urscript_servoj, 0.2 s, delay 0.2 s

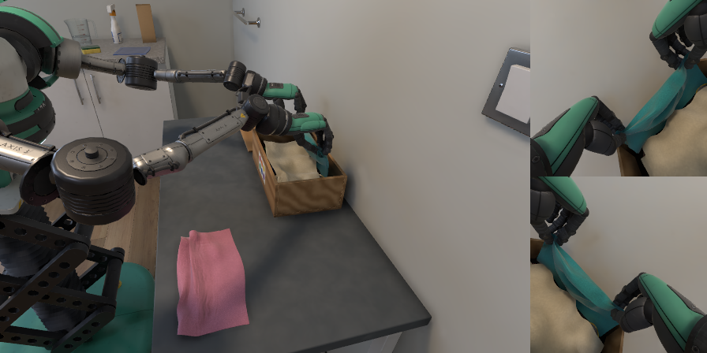R joints 84 31 -78 75 25 -42 52, 756 -110 932, 48 -2 -87, 85 22 47, 0, tips 15 38 123, 19 53 126, 4 53 127, -12 47 122, -28 49 109. L joints 75 22 -62 70 22 -43 37, 762 71 933, 49 -1 -87, -84 28 -47, 0, tips 13 -37 124, 18 -51 126, 3 -49 126, -13 -47 122, -28 -49 109. Torso joints 210. Base. Camera 452 -741 1312, 21 80 -56, 97 -24 2
servoj([1.4709, 0.5405, -1.3680, 1.3130, 0.4365, -0.7375, 0.8992]) # right
rq_move(255) # right
set_thumb([0.015, 0.038, 0.123]) # right
set_index([0.019, 0.053, 0.126]) # right
set_middle([0.004, 0.053, 0.127]) # right
set_ring([-0.012, 0.047, 0.122]) # right
set_little([-0.028, 0.049, 0.109]) # right
servoj([1.3124, 0.3926, -1.0854, 1.2302, 0.3883, -0.7585, 0.6447]) # left
rq_move(255) # left
set_thumb([0.013, -0.037, 0.124]) # left
set_index([0.018, -0.051, 0.126]) # left
set_middle([0.003, -0.049, 0.126]) # left
set_ring([-0.013, -0.047, 0.122]) # left
set_little([-0.028, -0.049, 0.109]) # left
set_torso([0.210])
set_base([0.000, 0.000, 0.0000])

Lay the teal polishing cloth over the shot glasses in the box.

servoj([1.4645, 0.5783, -1.3997, 1.3858, 0.4597, -0.7761, 0.9276]) # right
set_thumb([0.017, 0.057, 0.115]) # right
set_index([0.019, 0.039, 0.120]) # right
set_middle([0.005, 0.044, 0.122]) # right
set_ring([-0.012, 0.047, 0.121]) # right
servoj([1.2733, 0.4318, -1.0860, 1.3118, 0.3997, -0.8069, 0.6622]) # left
set_thumb([0.017, -0.059, 0.115]) # left
set_index([0.019, -0.035, 0.119]) # left
set_middle([0.004, -0.041, 0.121]) # left
set_base([0.000, 0.000, -0.0003])
